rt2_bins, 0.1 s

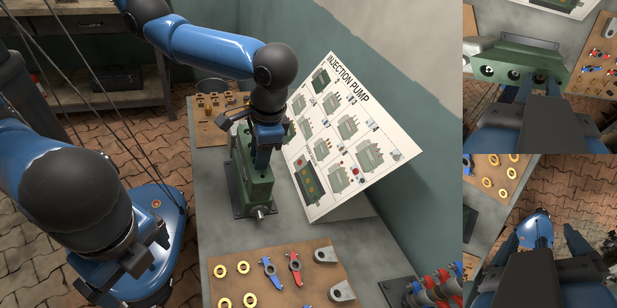R 333 -360 182, 0 0 -100, -50 -87 0, 94. L 528 -101 172, 0 0 -100, 23 -97 0, 30. Base. Camera 476 -474 590, -2 67 -74, 100 7 3

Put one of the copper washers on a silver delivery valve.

0 128 128 128 128 128 128 0 127 129 131 128 128 130 153 128 128 128
